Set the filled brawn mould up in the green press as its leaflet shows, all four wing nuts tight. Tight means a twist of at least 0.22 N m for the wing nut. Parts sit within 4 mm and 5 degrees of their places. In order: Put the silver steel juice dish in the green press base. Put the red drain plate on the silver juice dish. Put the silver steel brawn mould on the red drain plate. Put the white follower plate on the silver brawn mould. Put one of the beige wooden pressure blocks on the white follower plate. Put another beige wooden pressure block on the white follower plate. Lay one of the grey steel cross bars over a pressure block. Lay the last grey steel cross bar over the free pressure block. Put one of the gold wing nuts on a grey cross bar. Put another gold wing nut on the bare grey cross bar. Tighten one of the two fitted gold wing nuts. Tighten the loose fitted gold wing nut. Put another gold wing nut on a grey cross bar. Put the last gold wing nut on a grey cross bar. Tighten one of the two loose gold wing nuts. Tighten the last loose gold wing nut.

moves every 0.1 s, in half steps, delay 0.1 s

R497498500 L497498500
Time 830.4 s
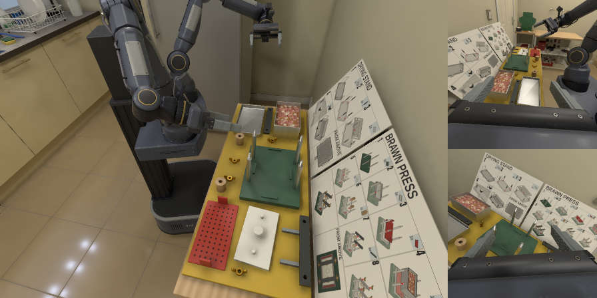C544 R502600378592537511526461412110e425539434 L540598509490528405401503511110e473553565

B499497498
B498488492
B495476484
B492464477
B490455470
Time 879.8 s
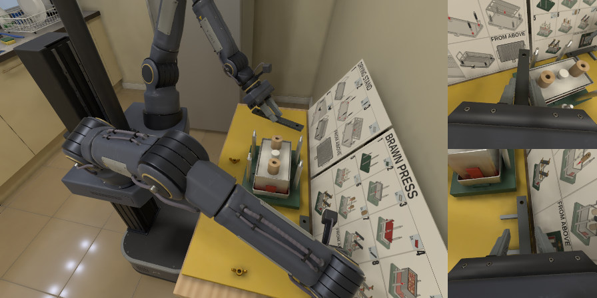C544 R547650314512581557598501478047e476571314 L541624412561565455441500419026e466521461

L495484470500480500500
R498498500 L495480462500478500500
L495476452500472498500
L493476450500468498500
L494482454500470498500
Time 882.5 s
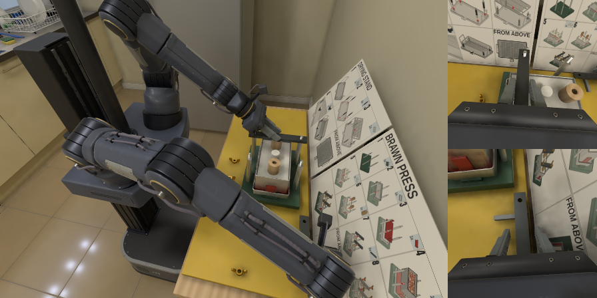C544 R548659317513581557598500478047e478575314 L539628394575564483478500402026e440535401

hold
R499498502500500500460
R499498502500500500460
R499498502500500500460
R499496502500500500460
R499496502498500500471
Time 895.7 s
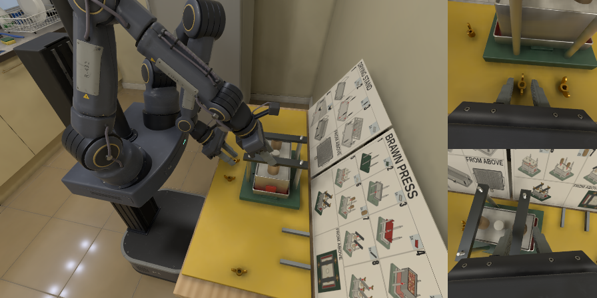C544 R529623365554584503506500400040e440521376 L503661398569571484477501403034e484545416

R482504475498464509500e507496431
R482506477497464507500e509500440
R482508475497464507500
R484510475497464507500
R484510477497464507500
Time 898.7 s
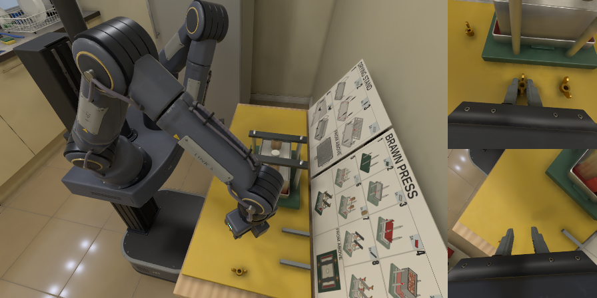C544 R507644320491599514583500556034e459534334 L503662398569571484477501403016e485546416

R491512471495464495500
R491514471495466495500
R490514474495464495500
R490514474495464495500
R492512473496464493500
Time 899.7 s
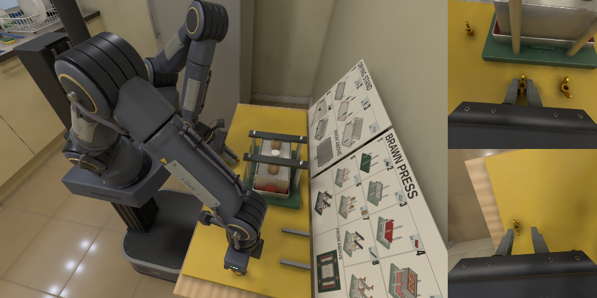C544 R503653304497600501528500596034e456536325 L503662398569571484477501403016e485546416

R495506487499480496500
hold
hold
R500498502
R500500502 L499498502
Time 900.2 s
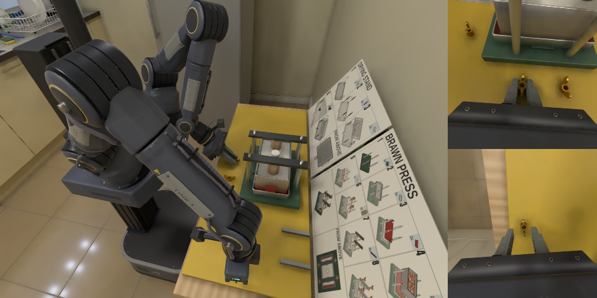C544 R502654300499600500513500599034e455537322 L503662398569571484477501403016e485546416

R499514504500500498500 L498484500500504500500e505488523
R502530508 L498464500500510500500e508474552
R502536508 L500452498498520500500e499458568
R501534504498500499466 L500448498498532500500e487450579
R499520502 L499448496500536500500e480450583
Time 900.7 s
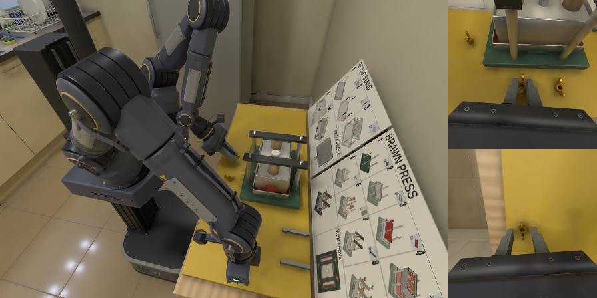C544 R503660301500600500513500599034e458540321 L503655397567571478469500405016e486540425

R497506503500500500500 L499448496500536498500e473452588
L501448496500536500500e468456592
L501448498500538500500e463458597
L503448497498538500500e459464596
L506450499498538500500e454474595
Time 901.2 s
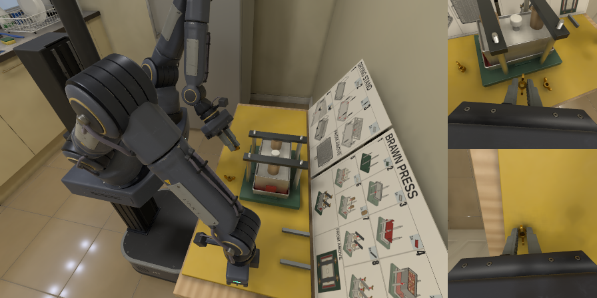C544 R503663301500600500513500599016e459542321 L503641396556571457438501421016e478527449

L510450498500538500500e455482590
L510450500500536500500e465492586
L513456501498534500500e479502579
L513466501498530500500e495512569
L515472503500526500500e508524570
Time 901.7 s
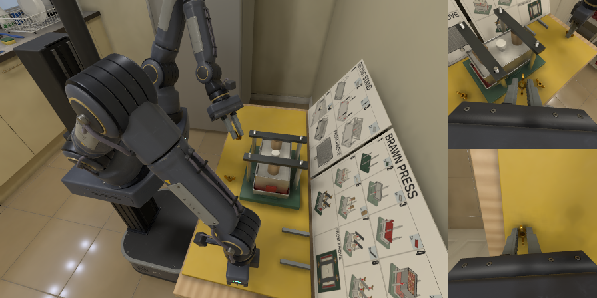C544 R503663301500600500513500599016e459542321 L506628395538570440415500447016e468523473

L519474504502526500500
L522476505500526500500
L524476505498526500500e529546563
L530472503498532500500
L530474503498536500500
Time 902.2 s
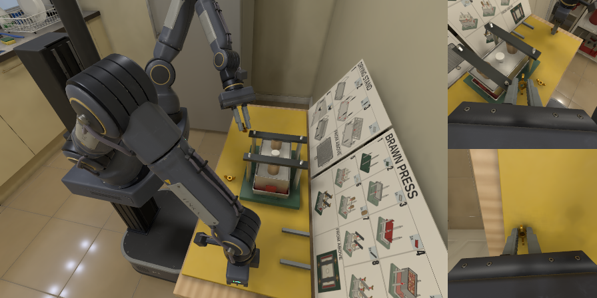C544 R503663301500600500513500599016e459542321 L512622397522571433405500470016e472532492

L532482507500536500500
L526494506500528500500
L511508502500516500500
L500514500
L496510501500500500500
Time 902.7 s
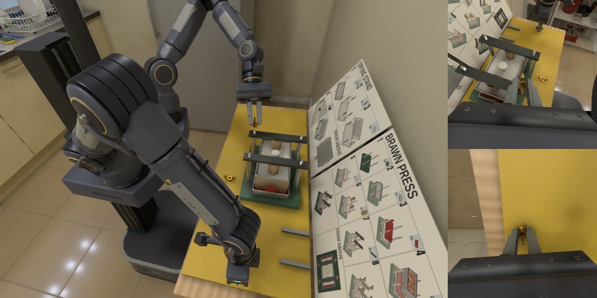C544 R503663301500600500513500599016e459542321 L520619398502571429400500497016e482544500

hold
hold
R509486512
R521472528
R534460548
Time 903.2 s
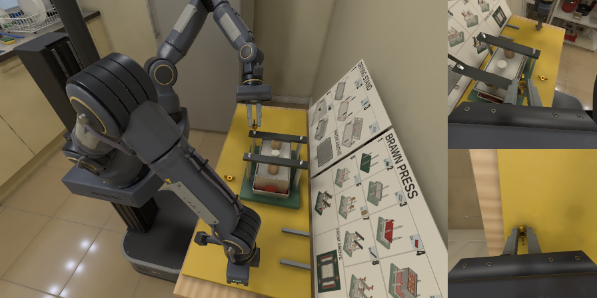C544 R504662302500600500513500599016e459541321 L519620397502571429400500497016e482545500

R545450563500502500500
R552446572
R552446572500502500500
R554446574500504500500
R554446574500504500500
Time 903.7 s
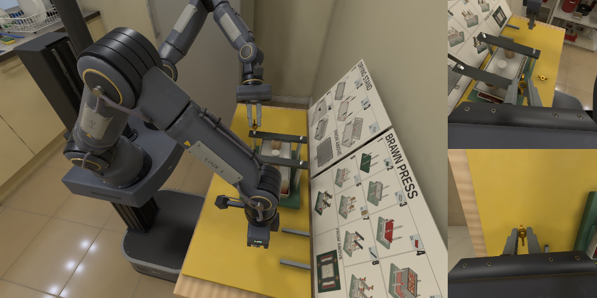C544 R516649319500600499514500599016e461536332 L519620398502571429400500497016e482545500

R552446572502504500500
R552446574502504500500
R554446574500504500500
R554448574500504500500
R552448572500504500500
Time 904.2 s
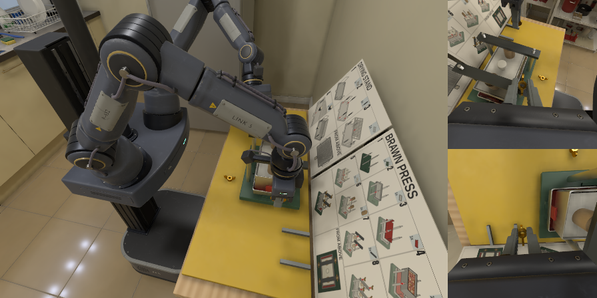C544 R532634339500600500518500598016e464536343 L519620398502571429400500497016e482545500

R552448572
R551452570500504500500
R546458565
R537470553502502500500
R525488535 L498498499
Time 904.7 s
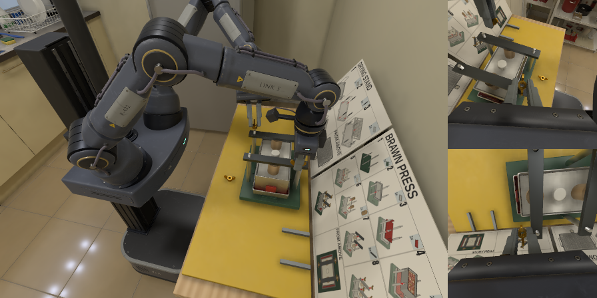C544 R547621358499600500522500598016e471541354 L519620398502571429400500497016e482545500

R512504516
R503514503
R498510499
hold
hold
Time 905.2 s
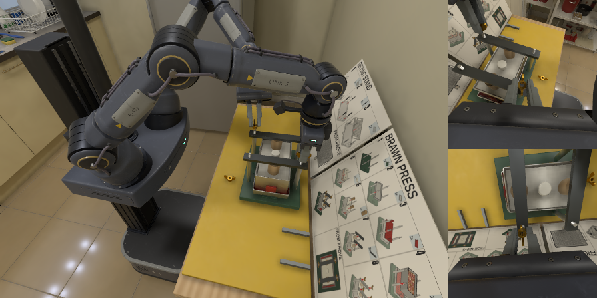C544 R550622363499600500522500598016e474544357 L519620398502571429400500497016e482545500

hold
R500506500500502498500 L500506498
R500512500498504499500 L500512498500502500500
R500512500498514500500 L498512499500514498500
R498510500500526500500 L496512501500528498500
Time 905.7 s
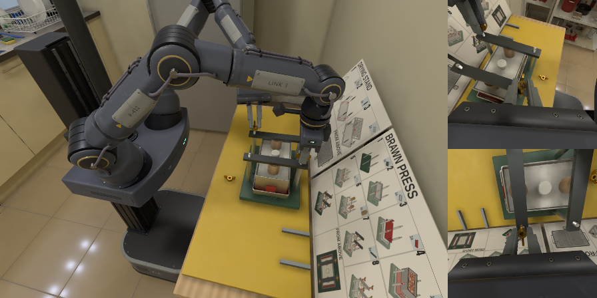C544 R551624363500600499525501597016e475544357 L520622397501571429400500499016e483546500

R498508500500534500500 L496510501500534500500
R498508499500538498500 L496508499500538502500e542554503
R498506499500538498500 L496508499500538500500e542554496
R498506499500536500500 L498506499500536500500
R498502499500522500500 L498502499500522500500
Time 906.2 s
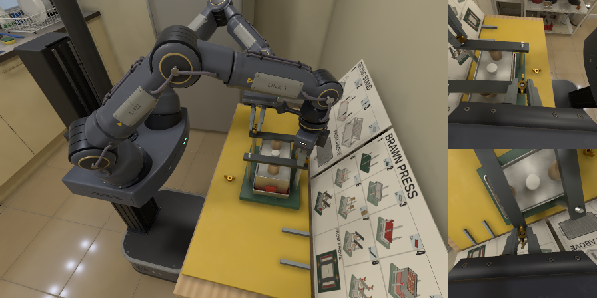C544 R551626363500600499552501585016e475545360 L519625398480570432404500528016e493558502

R498502499500508500500 L498502500500508500500
hold
hold
R498502499500500500526 L498502500502498500526
hold
hold
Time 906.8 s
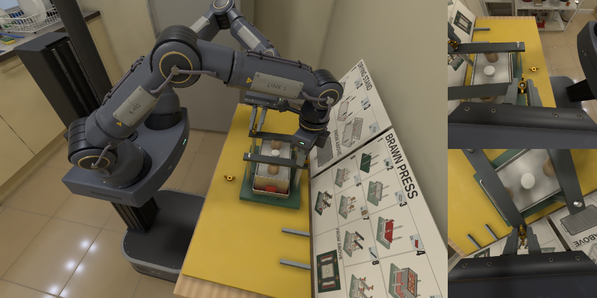C544 R551626363500600499561500579016e475545360 L519625398473571434407500538017e495561500

L498500499500500500500
hold
hold
L498498499507500496500
L498500499521500491500
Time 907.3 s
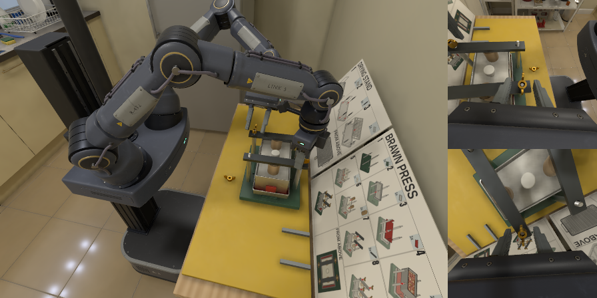C544 R551627363500600499561501580042e475545360 L519625398473571435407500538042e495561500

R495498495 L498500499530500487500
R489498488 L498498499532500486500
R494498481502500500500 L498498500532500488500
R507498478 L498500500532500488500e499466451
R513498475 L500502500534500486500
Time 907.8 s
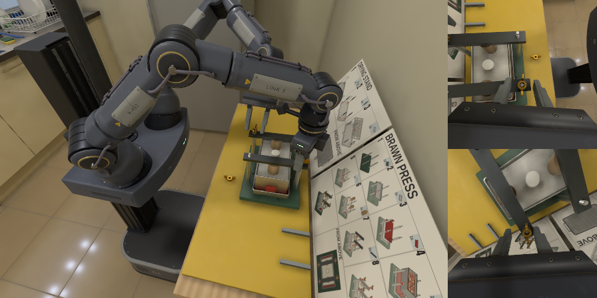C544 R550626361500600500560500580042e475544359 L519625398482588457407500538042e493548489

R508498472 L500502502534500486500
R496498472 L499500502532500486500
R486498475e495494495 L498500500532500486500
R477498479 L498500500532500486500
R467498489 L498500500532500487500
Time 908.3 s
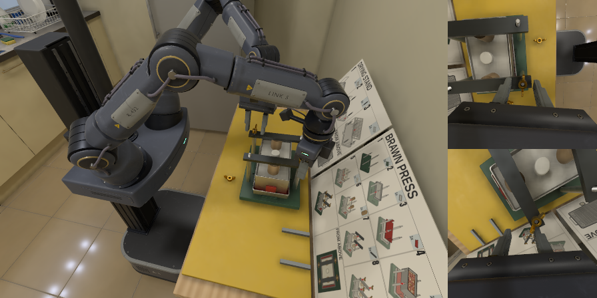C544 R550626354500600500560500580042e475545356 L520626398494599486407500538042e492541475

R464498504 L493500504524500490500
R463498517 L485498506
R469498526 L480498501
R476498530 L479498488
R489498531 L477500481
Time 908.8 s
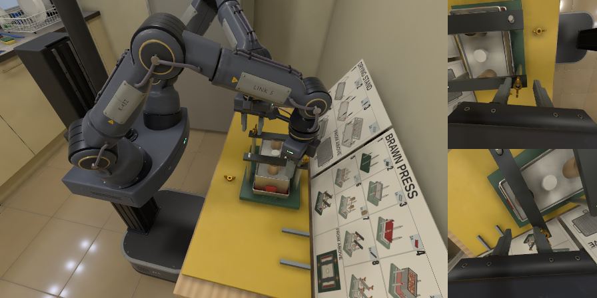C544 R542626357500600500561500579042e469539357 L517626398500600500407500538042e491538467

R501500531 L474500484e504502491
R508500527 L472500492e500500498
R518500523 L472500504e493494504
R527498510 L473498515e488492511
R532498495 L482498527502500500500e488492519
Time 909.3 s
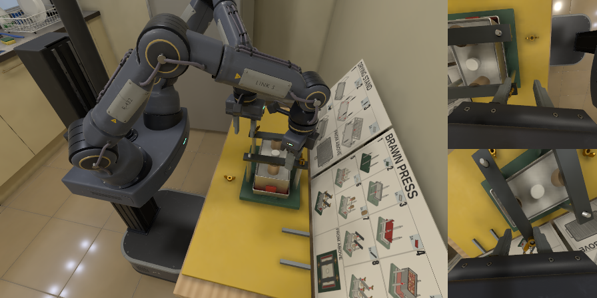C544 R545627363500600500561500580041e470540360 L510626396500600499407500538043e490537465

R531498485 L496500536
R527498475 L507500537500500500500
R518500471 L514500534
R509500469 L521498528
R497498470 L527498518
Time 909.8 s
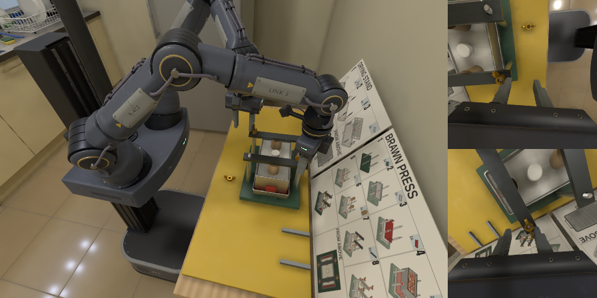C544 R551627358500600500560500580042e476546359 L511626405500600500408500538042e487535471

R487498472 L528500506
R477498479 L526500496
R467500489 L523498484
R464500504 L515498474
R463498517 L502498465
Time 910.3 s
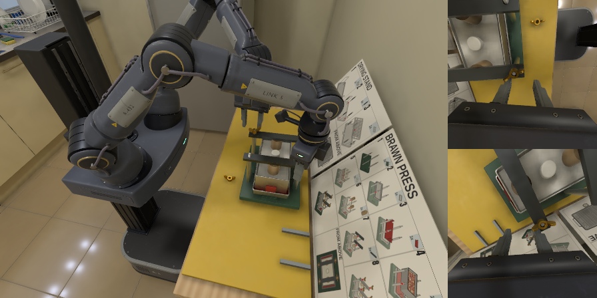C544 R547627354500600500561500580042e473543356 L518626404500600500408500538041e489537471

R469498524 L489498461
R476498530 L479498464
R487498532 L475498471e509504486
R499498531 L471500482e503502493
R508498527 L470500495e496496499
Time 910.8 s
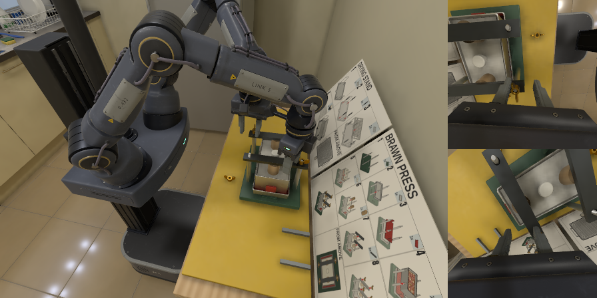C544 R542627360500600500561500579041e469538358 L515626396500600500407500538042e492538465

R518498525 L468498505
R525498513 L475498516
R532500495 L484500526
R533500482 L494500534
R529498475 L507500537
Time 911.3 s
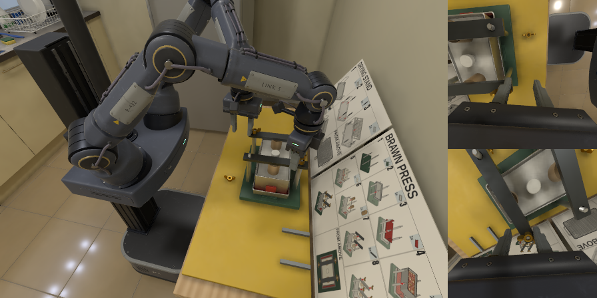C544 R548627362500600500560500580042e473542360 L509627399500600500408500538042e489535467

R520498471 L514500534
R507500468 L521498528
R495500470 L525498519
R487498472 L528498506
R479498478 L526500496
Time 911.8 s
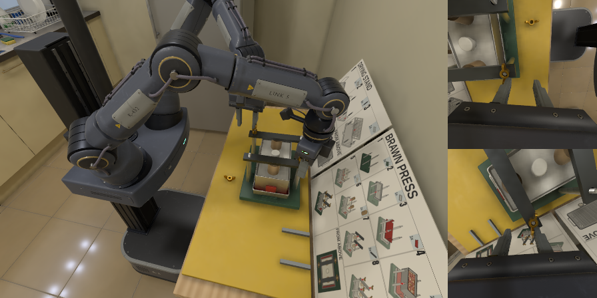C544 R551627356500600501560499580043e476546357 L514627406500600500408500538041e487535472

R469498491 L523500484e520516489
R464498504 L515498474e523516482
R462498515 L502498465e519512475
R469498524 L489498461e512508473
R476498530 L479498464e509504475
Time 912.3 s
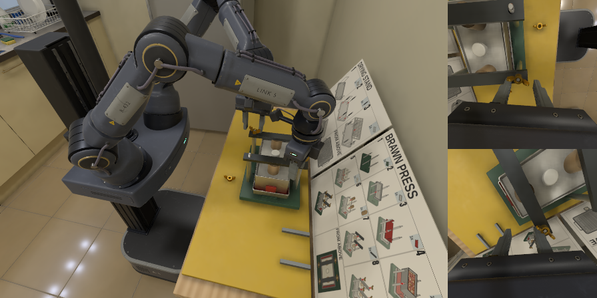C544 R544627355501600500561500579042e471540356 L518627401500600500407500538042e491538469

R487498532 L475498471
R499498531 L471498482
R509500529 L468500495
R518500525 L468500505
R525498513 L475500516
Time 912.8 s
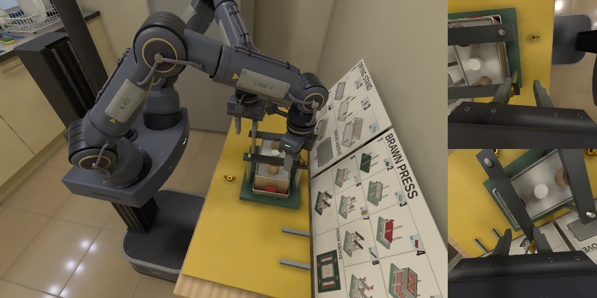C544 R543627362500600500561500579041e470539359 L512627396500600500407500538043e491537465

R534498496 L484498526
R533498482 L496498534
R527500473 L507498537
R518500469 L514500536
R509498467 L521500530
